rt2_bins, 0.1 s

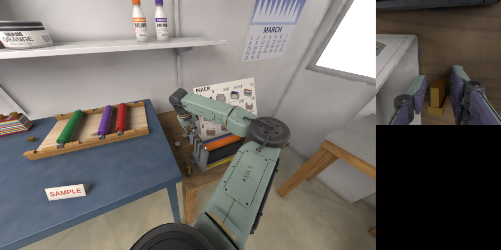R 743 -191 858, 3 -29 -96, -13 95 -29, 30. Base. Head -15 39. Camera 238 -23 1355, 74 -21 -64, -27 -96 0

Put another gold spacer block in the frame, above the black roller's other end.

0 128 127 126 128 128 128 192 128 128 128 128 128
